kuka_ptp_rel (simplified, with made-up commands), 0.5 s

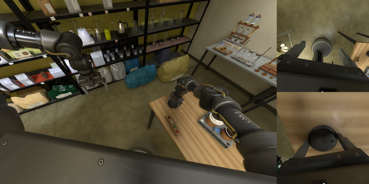R joints 66 10 -104 31 -61 2 -22, 613 -246 14, 0 0 -100, -69 -72 0, 94. L joints 117 46 -126 121 -67 7 7, 450 330 312, 0 0 -100, 44 -90 0, 110. Torso joints 887. Base. Camera 124 11 775, 60 9 -80, 15 -99 0

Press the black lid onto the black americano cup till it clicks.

R: PTP_REL {A1 1.08, A2 12.32, A3 7.31, A4 20.82, A5 -4.35, A6 -9.77, A7 12.71}
R: GRIP(81.0)
L: PTP_REL {A1 0.07, A2 -0.09, A3 0.06, A4 0.23, A5 -0.04, A6 -0.04, A7 0.30}
